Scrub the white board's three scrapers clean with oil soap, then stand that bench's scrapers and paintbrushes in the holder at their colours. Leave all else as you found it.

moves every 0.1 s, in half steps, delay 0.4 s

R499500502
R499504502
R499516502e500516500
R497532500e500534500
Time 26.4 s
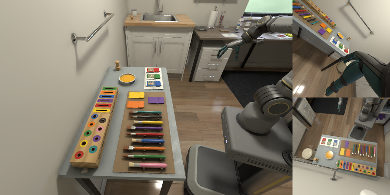C541 R625584446500600500405500530081t513490603i518589604m503590605e657529364

R497548500e500548500
R497558500e500550500
R499558502e502550501
R499552502e500548500
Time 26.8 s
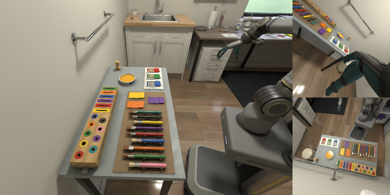C541 R625587446500600500405500530081t513490603i518589604m503590605e657531364

R500548500e500548500
R498546499e498548499
R497548500e500548500
R497546500e500548500
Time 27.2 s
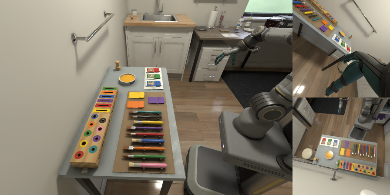C541 R625598446500600500405500530081t513490603i518589604m503590605e657541364

R499544502e500548500
R499536502e498548499
R499522502e498534499
hold
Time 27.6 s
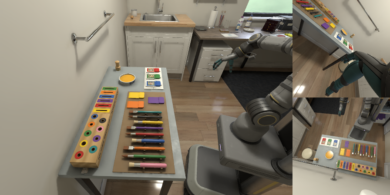C541 R625607446500600500405500530081t513490603i518589604m503590605e657549364

hold
hold
hold
hold
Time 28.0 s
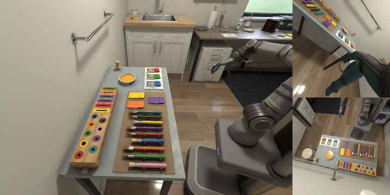C541 R625611446500600500405500530081t513490603i518589604m503590605e657556364

B502497501
B505491505
B510482509
B516473513
B521465516
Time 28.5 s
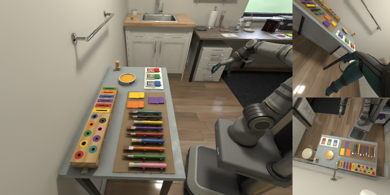C541 R625611447500600500405500530081t513490603i518589604m503590605e657556364

B525458520
B528452523
B531448525
R499500501 B534444527
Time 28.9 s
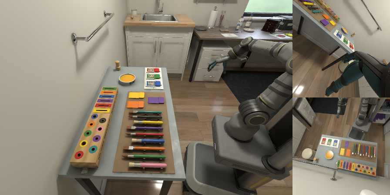C541 R619611458500600500404500527081t513490603i518589604m503590605e653556377

B535442528
B536441529
B535441529
B535442528
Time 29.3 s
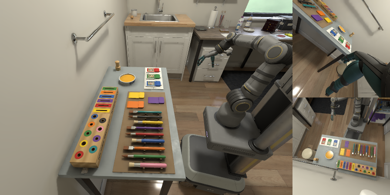C541 R606611480500600500402500520081t513490603i518589604m503590605e646556401

B533445527
B530450525
B527455522
B523461518
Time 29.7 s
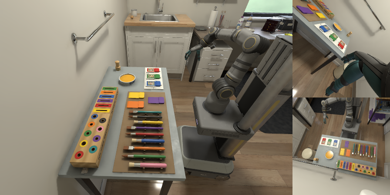C541 R588611504500600500401500511081t513490603i518589604m503590605e635556429

B519468515
B514476512
B509485508
B504494503
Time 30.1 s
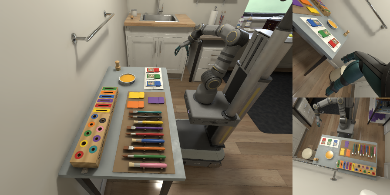C541 R572611522500600500400500504081t513490603i518589604m503590605e624556450

hold
hold
hold
hold
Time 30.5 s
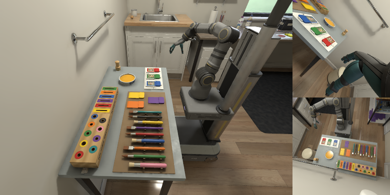C541 R566611528500600500400500502081t513490603i518589604m503590605e620556458

hold
R492492503502502499500
R482482505505504497500
R465468508507506496500
R449454509510510493500e458490491
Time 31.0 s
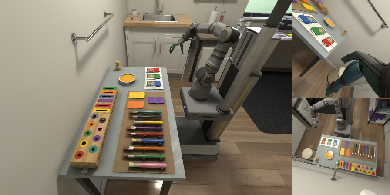C541 R566611528500600500400500502081t513490603i518589604m503590605e620556458

R427444509513512494500e445488488
R405440504515512493500e434488490
R379442497513512494500e425492494
R355450487509512496500e416496500
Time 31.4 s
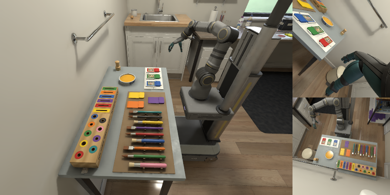C541 R561606529502600504400502506081t513490603i518589604m503590605e616555457

R332464473504512499500e410502504
R314484459499510503500
R304508444491510508500
R296530428480508513500e403530527
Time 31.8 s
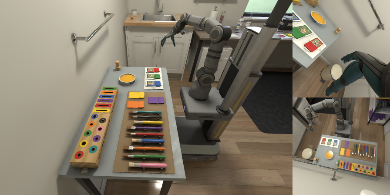C541 R541595529507599512401506514081t513490603i518589604m503590605e602553455

R298544417468508516500e407538541
R309554412455510519500e415548553
R325552406444512524500e422554556
R344542411435516525500e434560560
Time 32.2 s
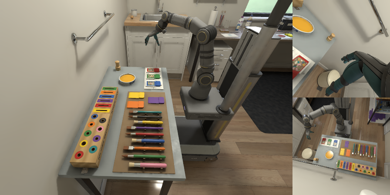C541 R505595519505600507402504520081t513490603i518589604m503590605e583556458

R364524424426520526500e446564564
R386502445420524528500e457566566
R408478469416526528500e469566563
R428460496416528528500e480564561
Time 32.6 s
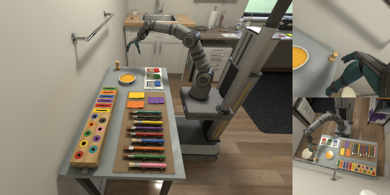C541 R471604501492596474404499527081t513490603i518589604m503590605e567566468

R448448522418528527500e489560557
R467442545424526526500e495554551
R482442560431524523500e499548543
R494450564441520519500e502540537
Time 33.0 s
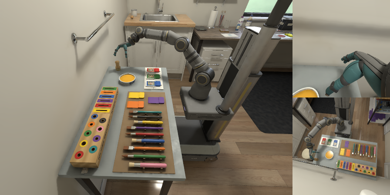C541 R452601492470568433409502542081t513490603i518589604m503590605e560579480

R499460560452518517500e504532528
R504470550463512512500e503526519
R505482533477508508500e503516512
R503490515e502506506
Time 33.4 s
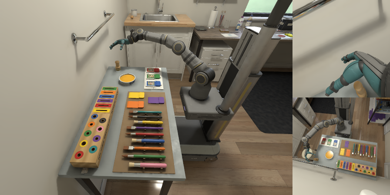C541 R446590501451527417416512553081t513490603i518589604m503590605e560588488

hold
hold
hold
hold
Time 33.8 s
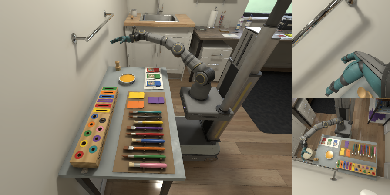C541 R447585508445509417419517556081t513490603i518589604m503590605e560592491

hold
hold
hold
Ri501500500m501500500
Ri502500500m502500500
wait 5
R500528500t500504501i500492501m500495500
R500560500t500510501i500487501m500489500
R500594500t500511501i500486501m500488500
R502612499t500512500i500496500m500488500
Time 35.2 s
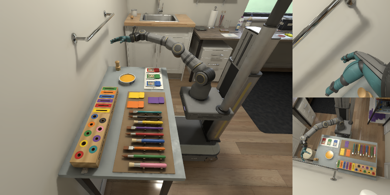C541 R447585508445509417419517556081t513490603i520589604m505590605e560592491

R501620497t500504500i500496500m500495500
R499618496t500504500m500496500
R495606492t500504500i500498500
R490590485t500511500i500496500m500495500
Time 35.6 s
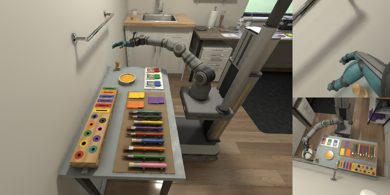C541 R447600508445509417419517556062t513501605i520575606m505577605e564593495

R485576477t500502500i500499500m500499500
R480562470t500499500
R474546460
R471528455
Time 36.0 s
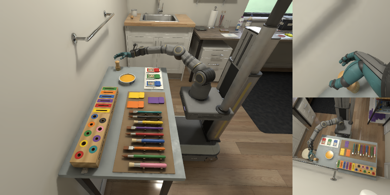C541 R446618507445509417419517556055t513506605i520573606m505574605e565599499

R472514456
R476506463t500499500
R486500478
R493498490
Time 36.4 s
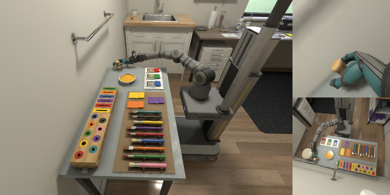C541 R442630500445509417419517556053t513507605i520572606m505573605e561606498

hold
hold
Ri498494500m498494500
Ri499491501m498492501
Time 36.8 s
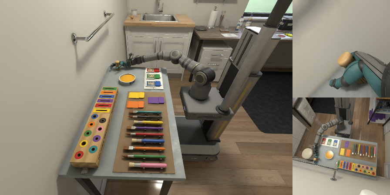C541 R439630495445509417419517556054t513506605i520572606m505573605e559607497

Ri500487499m498488498
Ri501486498m500487497
Ri500486497m501487496
Ri499487496m501488495
Ri499487495m500488494
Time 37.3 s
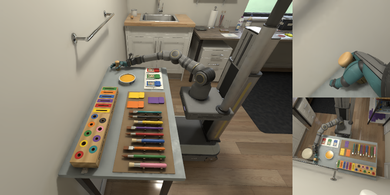C541 R439630495445509417419517556046t513506605i519564606m503565605e559607497

Ri499488495m500489494
Ri499488494m500489493
Ri498489493m500490492
Ri498490493m500491492
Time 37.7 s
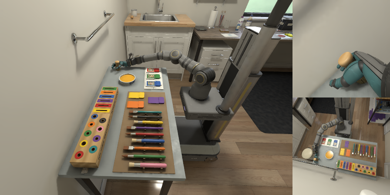C541 R439630495445509417419517556029t513506605i518547601m504549599e559607497

Ri498492493m500491491
Ri499495494m500492491
Rm501493491
Ri500498496m501494490
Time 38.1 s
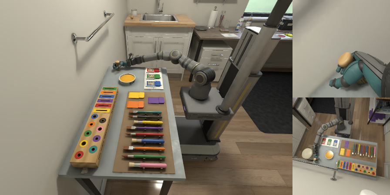C541 R439630495445509417419517556016t513506605i517533593m504536590e559607497

Ri500498496m500495490
Ri500498496m500496491
Ri500499496m500496490
R502488496i500499496m500497490
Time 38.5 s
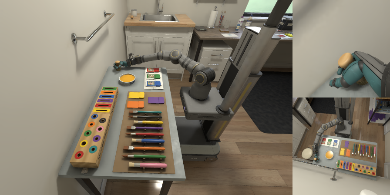C541 R439630495445509417419517556009t513506605i516527587m505527579e559607497

R505470490i500500496m500497490
R518450472500498500500i500500496m500500493
R529440450498494501500i501500497
R544440428498490501500i501500496
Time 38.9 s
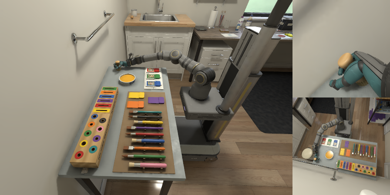C541 R439630495445509417419517556006t513506605i516525582m505522567e559606497

R554448410499486503500t500501500i501500496
R560460401499486503500i500500496
R563470395499486503500i499500495m500500498
R563484395499486503500t500499500i499500495
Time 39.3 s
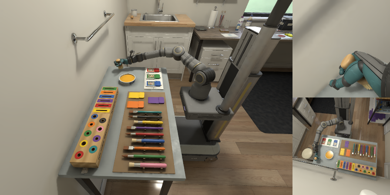C541 R443620487447508415417517553005t513506605i516525577m504522561e566598499

R561498396499486503500i498500495
R552514414498488501500
R536528438498490501500
R520526465
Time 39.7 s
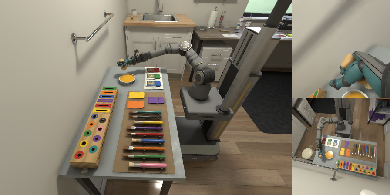C541 R455614468454507411413515546005t513506605i516526571m504521561e576592503

R509516485
hold
hold
hold
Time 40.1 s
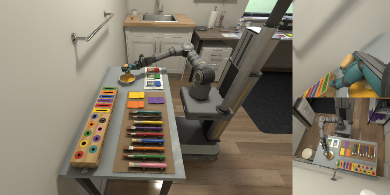C541 R463617455459506409410515541005t513506605i515526569m504521560e580597506

R500502500
R499514498
R501526497
R501532497
R501528494
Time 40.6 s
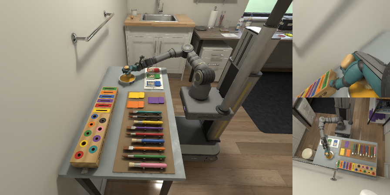C541 R463619454460506409410515541006t513505605i515526569m504521560e580600507

R499518477502500499500
R499510462i500500499
R498506482
R498504516
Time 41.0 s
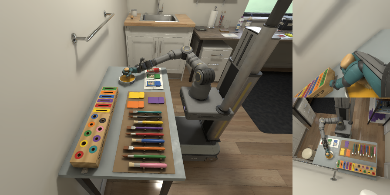C541 R464623454460506409410515541006t513505605i515526569m504521560e580605509

R499504517i500500499
R498504501
hold
R498504494
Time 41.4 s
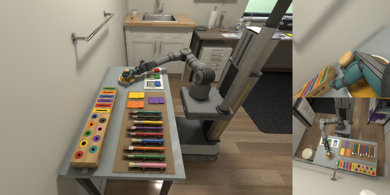C541 R464625451460508409410514540006t513505605i515526568m504521560e579606509

Ri500500499
Ri500501498
hold
hold
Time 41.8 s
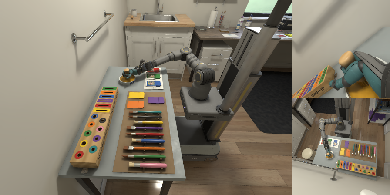C541 R464625451460508409410514541006t513505605i515526568m504521560e579606509

hold
hold
hold
hold
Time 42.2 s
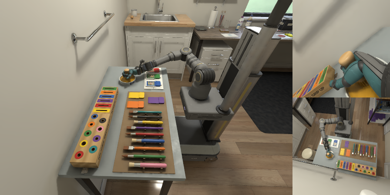C541 R464625451460508409410514541006t513505605i515527567m504521560e579607509

hold
hold
hold
hold
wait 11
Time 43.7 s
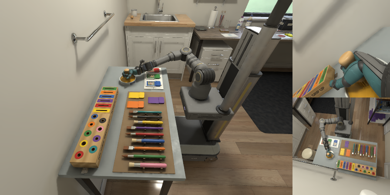C541 R464625451460508409410514541006t513505605i515527567m504521560e579607509

hold
hold
hold
hold
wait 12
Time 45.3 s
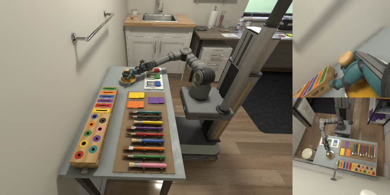C541 R464625451460508409410514541006t513505605i515527567m504521560e579607509

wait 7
R514482496497496499500
R535464487497490499500
R567456475498480501500
R595466467498472501500
R612484463500468500500
